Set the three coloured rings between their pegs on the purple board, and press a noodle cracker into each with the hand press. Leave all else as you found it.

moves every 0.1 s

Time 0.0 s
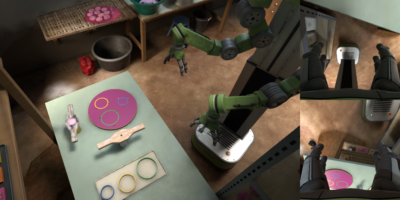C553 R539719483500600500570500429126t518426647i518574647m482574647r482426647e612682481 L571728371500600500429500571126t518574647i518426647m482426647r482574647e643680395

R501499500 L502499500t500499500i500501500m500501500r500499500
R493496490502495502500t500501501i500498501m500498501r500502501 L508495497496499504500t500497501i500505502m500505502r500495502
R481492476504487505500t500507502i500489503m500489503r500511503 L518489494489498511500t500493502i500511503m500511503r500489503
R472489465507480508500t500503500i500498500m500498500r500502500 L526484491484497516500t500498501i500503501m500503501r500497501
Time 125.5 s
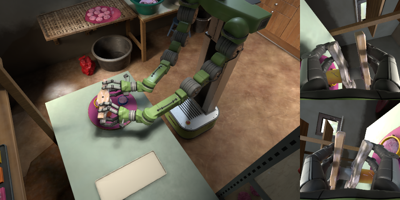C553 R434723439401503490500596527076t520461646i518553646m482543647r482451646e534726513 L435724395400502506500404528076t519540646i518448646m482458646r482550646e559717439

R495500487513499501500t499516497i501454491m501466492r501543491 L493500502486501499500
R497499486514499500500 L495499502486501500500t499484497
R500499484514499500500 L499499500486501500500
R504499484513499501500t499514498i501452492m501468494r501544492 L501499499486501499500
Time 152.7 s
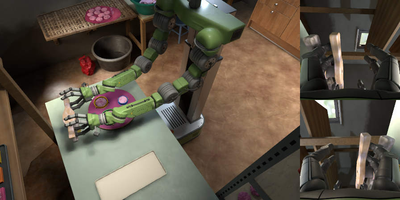C553 R382720415411500455500600500081t518453647i518550646m482551647r482453647e488731501 L398721374404500471500400500083t519548647i518449647m482449647r482548647e526720430

Ri500499500r500504499 L501497501t500485499i500522499m500521499r500480498
Ri500501500r500504499 Lt500478497i500533495m500533496r500468495
R501498502m500501500r500504500 Lt500480497i500530494m500531494r500471494
Rt500501499 Lt500508501i500490501m500493500r500512501
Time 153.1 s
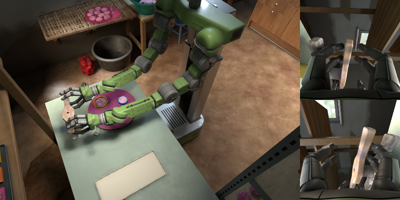C553 R382720415411500455500600500080t518455647i518551646m482551647r482457646e488731501 L398720374404500471500400500028t519525644i518481643m482478644r482517642e526719430

Rt500507499r500505500 Lt500511502i500483503m500485502r500518503
Rt500501500i500493501m500496500r500506500 L501497502t500511502m500480503
R501498501t500508500i500480500m500483499r500517498 L501498502m500489501
Rt500515498i500466496m500468496r500528494 Li500499500m500495500
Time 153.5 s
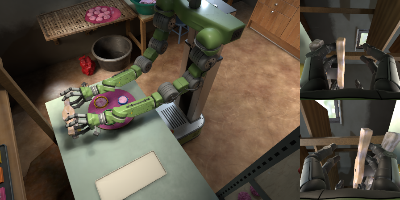C553 R382720415411500455500600500066t518461647i518543647m482543647r482469646e488731501 L398720374404500471500400500061t519538646i518461646m482457647r482537646e526719430

Rt500522496i500461492m500464493r500532490 Lm500502499
Rt500497500i500501500m500501500r500488502 Lm500505499
Ri500516503m500513502 Lm500505500
Rm500520503
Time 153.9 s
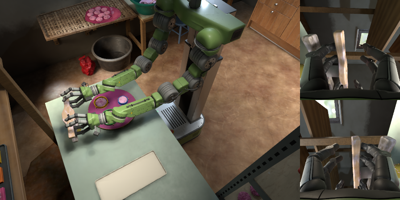C553 R382720415411500455500600500054t518464646i518535647m482535646r482468646e488731501 L398720374404500471500400500061t519538646i518461646m482461646r482537646e526719430

Ri500508501m500513501 Li500502500
Rm500507500
Rt500504501m500497500r500503500 Lt500499500i500501500r500499500
R501498501i500500499m500496500 Lt500493499i500511499m500511499r500490499
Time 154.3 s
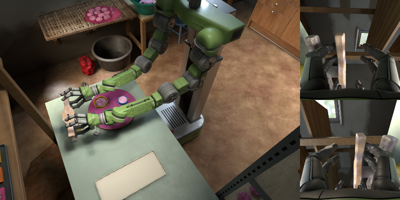C553 R382720415411500455500600500060t518464647i518540647m482542647r482464647e488731501 L398720374404500471500400500061t519538646i518461647m482461647r482537646e526719430

R501497501t500505500m500490500r500505500 L501497501t500486497i500521496m500521496r500480496
Rt500501500i500499500m500494500r500501500 Lt500479495i500532492m500532492r500470492
Rt500506498i500489499m500491498r500509498 L501496501t500481494i500529490m500530490r500472490
R501498501t500513497i500479497m500483496r500519495 Lt500490498i500515496m500517495r500486496
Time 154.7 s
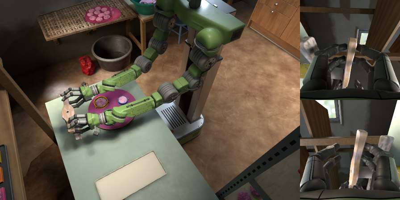C553 R382719415411500455500600500050t518469646i518536646m482533646r482470646e488731501 L398719374404500471500400500014t519518642i518488641m482483642r482513641e526719430

Rt500520494i500469492m500474492r500529491 Lt500510505i500484507m500488505r500516507
R501497501t500520494i500469490m500473491r500528490 Lt500512506i500480507m500486506r500519507
Rt500512496i500479493m500482494r500517494 L501499501i500480505m500484505r500520506
Rt500487505i500512505m500512505r500483506 Lt500503501i500492501m500495501r500506501
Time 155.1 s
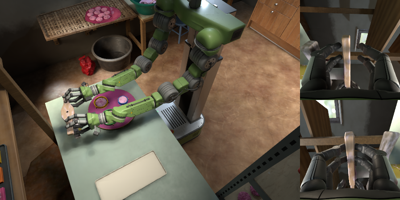C553 R382719414411500455500600500013t518486642i518515642m482517642r482487641e488731501 L399719374404500471500400500045t519529648i518469648m482470648r482531648e526718430

Rt500484506i500516506m500514506r500480507 Lt500499499i500501499m500501499r500498499
Rt501483506i500517506m500516506r500478506 Lt500498499i500505499
Rt500495501i500508502m500510503r500493501 Lm500503499
Rt500503499i500498500m500499500r500504499 Lt500497500i500501500m500502500r500497500
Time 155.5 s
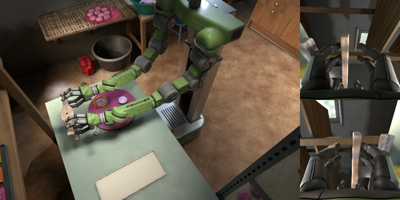C553 R382719415411500455500600500046t518470647i518533648m482533649r482468648e488731501 L398719374404500471500400500040t519527647i518471647m482471647r482528647e526718430

R502497501t500509498i500488497m500489497r500513497 Lt500497499i500504499m500505499r500496499
R502495501t500511497i500482495m500481495r500517496 L501497501t500491497i500514496m500515496r500487496
R501493501t500511497i500480494m500480494r500517495 Lt500485495i500525492m500525492r500477492
R500493501t500496501i500503501m500502500r500495501 L501497502t500485495i500524491m500524491r500478492
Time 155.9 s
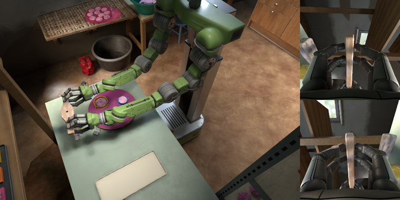C553 R382717414411500455500600500017t518482644i518516644m482516644r482485644e488730501 L398719374404500471500400500015t519515643i518485643m482485643r482515643e526718430

R500493502i500510503m500510502 Lt500486494i500521490m500521490r500480491
R501493502i500513503m500512503r500488503 L501498501t500487494i500521489m500521489r500477489
Ri500508501m500508501r500495501 Li500520490
Li500520491
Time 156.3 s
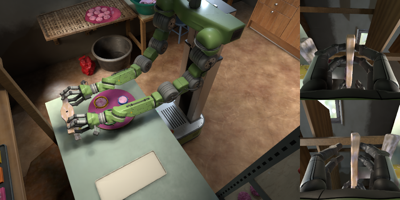C553 R382716415411500455500600500039t518474647i518529647m482529647r482474647e488729501 L398719374404500471500400500013t518514643i518486642m482486643r482514643e526718430

Ri500501500m500501500 L502497501
R501498501i500497500m500497500
Rm500496500 Lr500479490
Ri500496500
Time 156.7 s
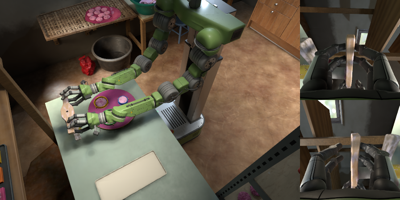C553 R382715415411500455500600500038t518474647i518528647m482528647r482474647e488729501 L399718374404500471500400500013t518514643i518486643m482486643r482514643e526718430

Ri500497499
Rm500498499
R501497501i500498499 L501496501
R501488501 L501488501
R501478501i500498500m500499500 L501478501
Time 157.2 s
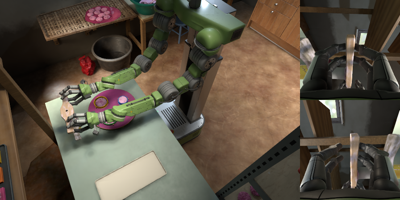C553 R382713415411500455500600500036t518474647i518526646m482526646r482474647e488729501 L398715374404500471500400500013t518514643i518486643m482486643r482514643e526717430

R501472501 L501473502
R502474502 L501473502
R505484503 L501481502e498492499
R509496505 L501489501
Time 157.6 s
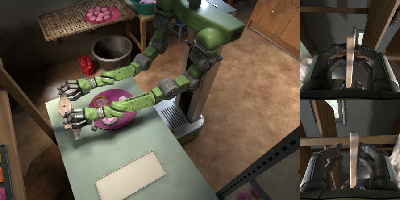C553 R384705415411500455500600500036t518474647i518526647m482526647r482474647e487725500 L399707374404500471500400500013t518515643i518486643m482486643r482514643e526710430

R517502509
R524500513
R528499515i500501500
R527499514i500501500
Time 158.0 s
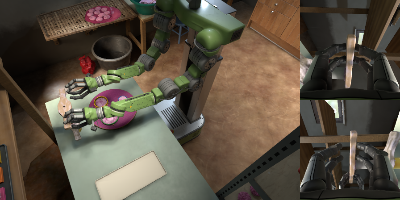C553 R393705420411500455500600500035t518474647i518525647m482526647r482474647e493730505 L399706374404500471500400500012t518515643i518486643m482485643r482513643e526710430

R517499509
R506500504
hold
hold
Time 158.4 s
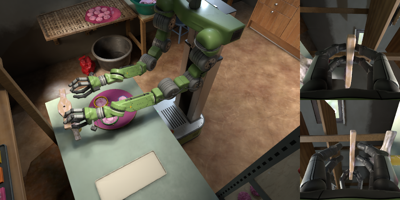C553 R396705421411500455500600500036t518474647i518526647m482526647r482474647e496732507 L398706374404500471500400500012t518515643i518486643m482485643r482513643e526710430

R494499524500504500500 L514494499496491509500
R487499548500508500500 L528490498491482516500
R484499561499509500500 L539494499490476517500
R485498562499510500500 L543495499491472515500
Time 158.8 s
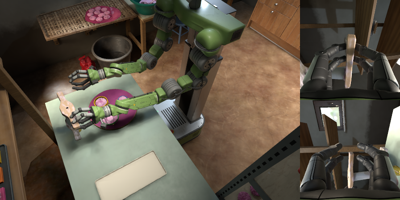C553 R390705440407500464500600500036t518474647i518526647m482526647r482474647e497734514 L410704372416479450516402514012t518515643i518486643m482485643r482513643e532718436

R486499561500510500500 L546502498493470512500
R488500556500509500500 L549505498494468510500
R493499536500506500500 L552510499497467508500
L554512501499467507500
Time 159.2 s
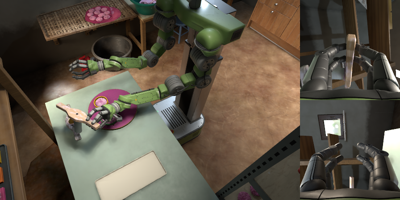C553 R386705459404500473500600500036t518474647i518526647m482526647r482474647e500737522 L431706371449466421518406529012t518515643i518486643m482485643r482513643e536719444

L554515503502467505500
L555518505505467504500
L555521507509467504500
L555523510511468504500
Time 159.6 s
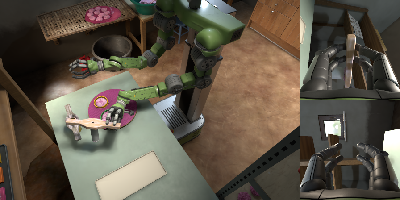C553 R386705459403500474500600500036t518474647i518526647m482526647r482474647e500737521 L455714372491472405509404527012t518515643i518486643m482485643r482513643e536721448

R501499501 L553526513514469503500i500519492
L551528515516470502500
L549529517519472502500
L544530518519475502500
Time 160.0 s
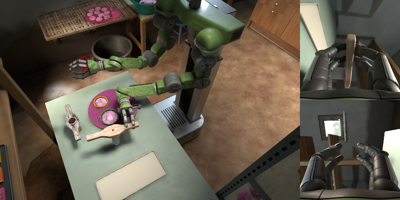C553 R386705459403500474500600500036t518474647i518526647m482526647r482474647e500737521 L476727378529495405504400507012t518515643i518487643m482485643r482513643e534720450

L528520513513484502500
hold
hold
hold
